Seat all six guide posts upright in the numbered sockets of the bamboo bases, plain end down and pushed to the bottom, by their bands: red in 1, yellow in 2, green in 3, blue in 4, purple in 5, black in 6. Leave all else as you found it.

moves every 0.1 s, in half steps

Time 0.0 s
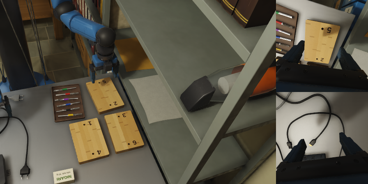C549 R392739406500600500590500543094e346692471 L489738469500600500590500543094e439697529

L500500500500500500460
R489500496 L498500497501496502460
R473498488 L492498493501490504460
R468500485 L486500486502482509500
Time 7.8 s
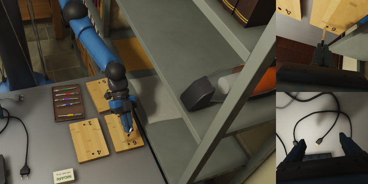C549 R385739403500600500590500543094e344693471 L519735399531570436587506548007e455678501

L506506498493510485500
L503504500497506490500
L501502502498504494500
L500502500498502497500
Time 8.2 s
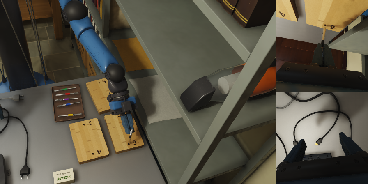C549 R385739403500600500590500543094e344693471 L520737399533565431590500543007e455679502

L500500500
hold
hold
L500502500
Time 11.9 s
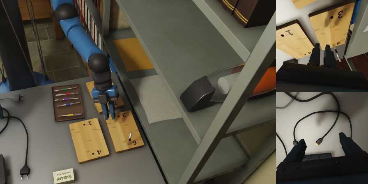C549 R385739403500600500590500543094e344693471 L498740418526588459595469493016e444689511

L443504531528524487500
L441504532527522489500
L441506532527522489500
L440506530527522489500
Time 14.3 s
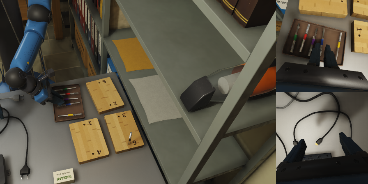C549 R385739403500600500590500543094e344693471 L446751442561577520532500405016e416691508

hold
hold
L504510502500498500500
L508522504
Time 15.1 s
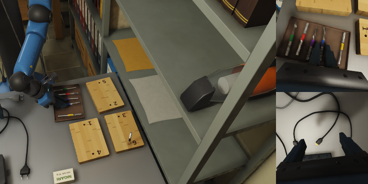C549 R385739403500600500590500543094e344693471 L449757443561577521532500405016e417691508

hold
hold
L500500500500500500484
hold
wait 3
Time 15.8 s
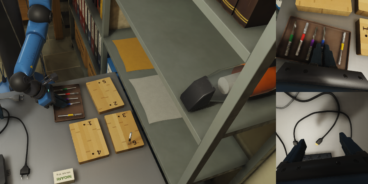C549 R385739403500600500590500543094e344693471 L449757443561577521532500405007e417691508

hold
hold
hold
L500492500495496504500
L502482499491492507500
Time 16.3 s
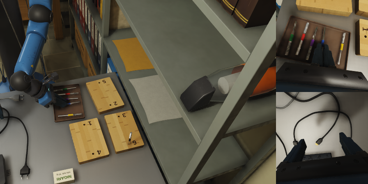C549 R385739403500600500590500543094e344693471 L449756443559578520534498406007e418692509

L506472495483488511500
L509466493477484516500
L513464484475482517500
L518466478475480517500
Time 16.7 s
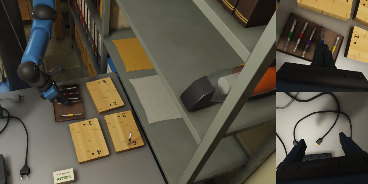C549 R385739403500600500590500543094e344693471 L451749440547587512546487412007e420694513

L523470471475480517500
L525474464474482516500
L527476460474482516500
L529478459475482517500
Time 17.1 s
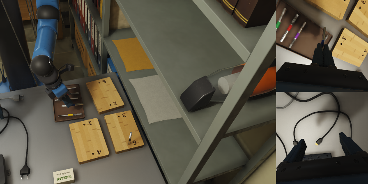C549 R385739403500600500590500543094e344693471 L457743432534594500561478424007e425693511

L531480455474482518500
L534480453473482517500
L534482450474482516500
L534484447475482517500
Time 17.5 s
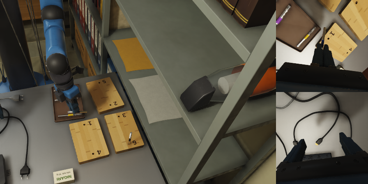C549 R385739403500600500590500543094e344693471 L464739421522596485574473438007e431690507

L534484447474482518500
L534484447474482518500
L534486447474482516500
L534488450474480516500
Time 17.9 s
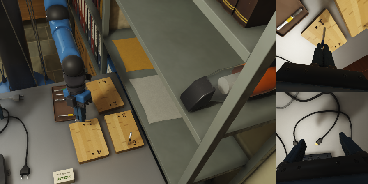C549 R385739403500600500590500543094e344693471 L472736409513594469585474455007e437686503

L531490449474480518500
L531490449474482518500
L531492452474482516500
L528494455474482516500
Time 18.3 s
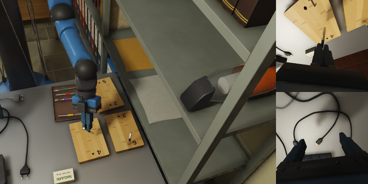C549 R385739403500600500590500543094e344693471 L479735398506588452594479473007e443682499

L525496457473482517500
L522496460473482517500
L519500467475482517500
L515502470475482517500
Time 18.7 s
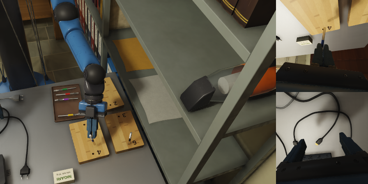C549 R385739403500600500590500543094e344693471 L484734389503577436599488490007e447679497

L511506478476482514500
L506508485477484513500
L502508490483488511500
L501506494486492508500
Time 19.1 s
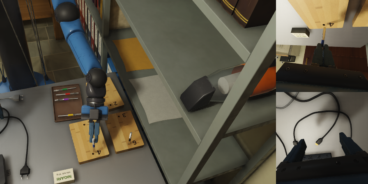C549 R385739403500600500590500543094e344693471 L486736386503567426600497502007e447680499

L499504498491494507500
L500502500495496504500
L500500500
hold
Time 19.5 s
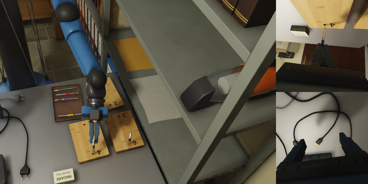C549 R385739403500600500590500543094e344693471 L486737386504564424600500505007e447681499

hold
hold
L498504501
L498508501
L498508501
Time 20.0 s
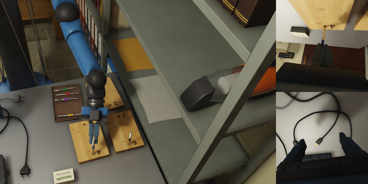C549 R385739403500600500590500543094e344693471 L486738386504564424600500505007e447681499

L498508501
L500508500
L500506500
hold
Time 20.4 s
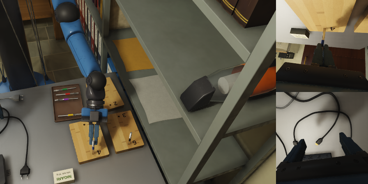C549 R385739403500600500590500543094e344693471 L486740386503564424600500505007e448680499

hold
hold
L500508500
L500514500
L500514500
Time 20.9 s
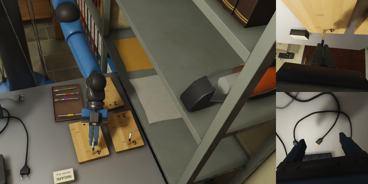C549 R385739403500600500590500543094e344693471 L486741386504564424600500505007e448679498

L500512500500500500510
L498508501500500500509
hold
hold
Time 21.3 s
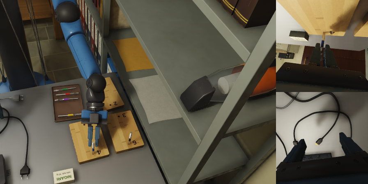C549 R385739403500600500590500543094e344693471 L485743386504564424600500505017e448679497

hold
hold
hold
L500498500
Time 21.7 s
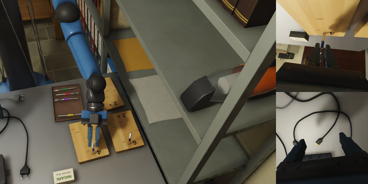C549 R385739403500600500590500543094e344693471 L485743386503564424600500505016e448679497

hold
hold
L499496508503504498500
L498492517509508493500
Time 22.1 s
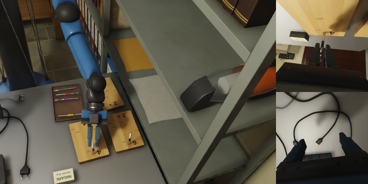C549 R385739403500600500590500543094e344693471 L485743386503565424600500504016e448679498

L495490529517512489500
L491488540522516485500
L486492550525518483500
L480494552526518482500
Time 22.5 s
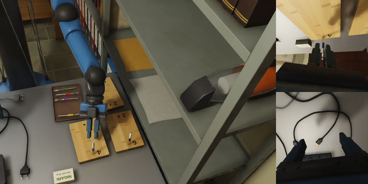C549 R385739403500600500590500543094e344693471 L483741395503576435599489491016e445684503

L475496556526518482500
L472496558525520483500
L469500561525520483500
L465502562525518483500
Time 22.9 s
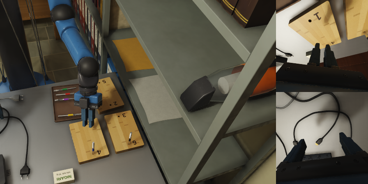C549 R385739403500600500590500543094e344693471 L478740408506586450594479474016e440689509

L462502561525518483500
L460502562526520482500
L457504565527520483500
L457506565527520483500
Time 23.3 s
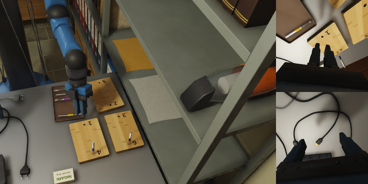C549 R385739403500600500590500543094e344693471 L470740420511593464587473458016e433694516

L457508565526520482500
L456508563525518483500
L456508563526518484500
L455508562527520483500
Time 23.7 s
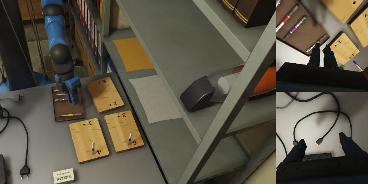C549 R385739403500600500590500543094e344693471 L460742436521596482575473440016e427698523

L457510558526520482500
L459510558525518483500
L460510555525518483500
L462510551527520483500
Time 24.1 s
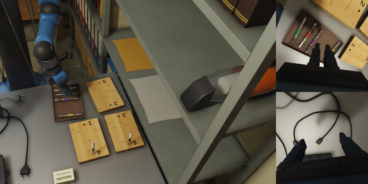C549 R385739403500600500590500543094e344693471 L451744448531595495563475426016e422700530

L466510547527518483500
L468512543525518483500
L470512539525518483500
L475512533525518483500
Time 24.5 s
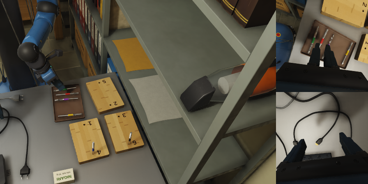C549 R385739403500600500590500543094e344693471 L443747459546588509547485413016e419701533

L479514525525518483500
L484514518523516484500
L490510510518514488500
L494508505515512490500
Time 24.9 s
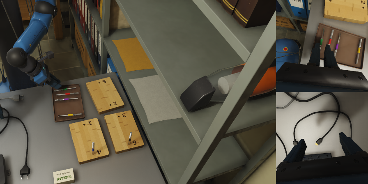C549 R385739403500600500590500543094e344693471 L440749463557581517535495406016e417700532

L497506502511508494500
L498504501506504498500
L500502500
hold
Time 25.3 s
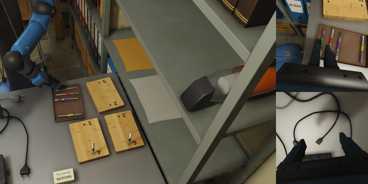C549 R385739403500600500590500543094e344693471 L439751463561577519530500405016e416700531

hold
L504510502
L508522504500498500500
L509526505
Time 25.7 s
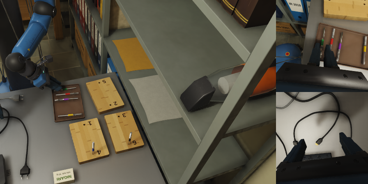C549 R385739403500600500590500543094e344693471 L440754464561577520531500405016e416700531

L510522502
L507516502
L504510502
hold
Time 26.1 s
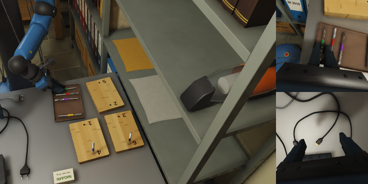C549 R385739403500600500590500543094e344693471 L442757464561577520531500405016e417700531

hold
L500500500500500500484
hold
hold
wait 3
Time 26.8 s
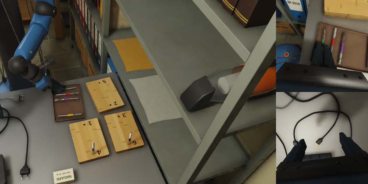C549 R385739403500600500590500543094e344693471 L442757464561577520531500405007e417700531

hold
hold
L501492502494498502500
L503486500489492506500
L509478498483488511500
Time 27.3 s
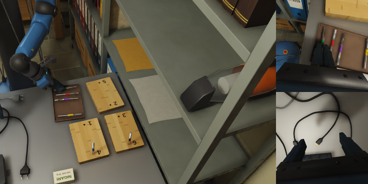C549 R385739403500600500590500543094e344693471 L442755464557580518535496406007e417700532

L515470496476484514500
L522468495473482517500
L529468492473482517500
L536470487474484518500
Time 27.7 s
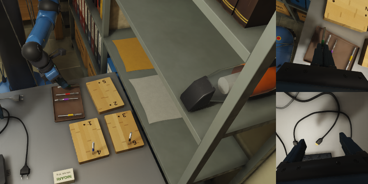C549 R385739403500600500590500543094e344693471 L448748462544589507548483414007e420701538

L540472483474484518500
L546474481473484517500
L551474480473484517500
L554476477474486518500
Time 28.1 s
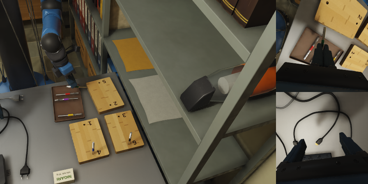C549 R385739403500600500590500543094e344693471 L458742458531595492561474426007e422702539

L557480475474486518500
L558482474472486520500
L560482472473486521500
L564484472473486521500
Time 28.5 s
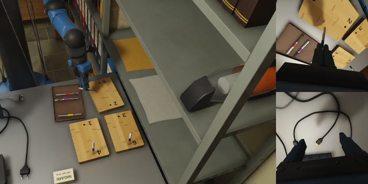C549 R385739403500600500590500543094e344693471 L472739452517595475573471439007e426701537

L566488470473486521500
L566488468473486521500
L566488468475486520500
L566490468476488522500
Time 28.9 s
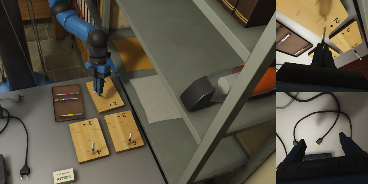C549 R385739403500600500590500543094e344693471 L485736446506591460583473451007e434699532

L563492467475488523500
L561492467476486524500
L559494468476486524500
L556496471476488524500
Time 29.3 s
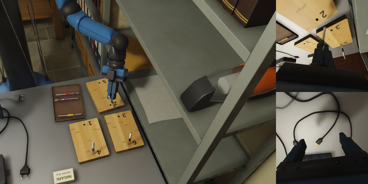C549 R385739403500600500590500543094e344693471 L500735437493581441592483466007e445695527

L548498474476488524500
L537500478479488525500
L525504483482490522500
L516504488485492517500
